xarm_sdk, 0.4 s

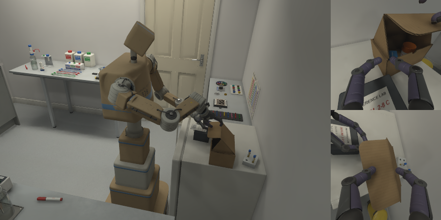R 545 -37 222, 54 37 -75, 84 -28 46, 46, tips 0 -32 145, 0 31 146. L 533 75 121, 82 -49 -31, -49 -87 8, 18, tips 0 18 146, 0 -17 146. Base. Camera 444 -1260 991, -15 86 -49, 98 20 4
right.set_servo_cartesian([545.3, -36.9, 221.9, 148.4, -27.8, 87.5])
right.set_gripper_position(310)
right.move_thumb(0.0, -31.8, 145.5)
right.move_index(0.0, 30.9, 146.1)
left.set_servo_cartesian([533.0, 74.9, 120.9, 165.2, -71.2, -15.3])
left.set_gripper_position(122)
left.move_thumb(0.0, 17.6, 145.9)
left.move_index(0.0, -17.2, 146.5)
base.move(0.0, 0.0, 0.0)

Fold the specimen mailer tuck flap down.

right.set_servo_cartesian([546.0, -36.3, 220.9, 148.4, -27.8, 87.5])
right.set_gripper_position(370)
right.move_thumb(0.0, -36.8, 146.4)
right.move_index(0.0, 33.7, 146.3)
left.set_servo_cartesian([570.3, 84.2, 115.6, 163.6, -70.9, -21.5])
left.set_gripper_position(123)
left.move_thumb(0.0, 17.1, 145.5)
left.move_index(0.0, -17.5, 146.0)
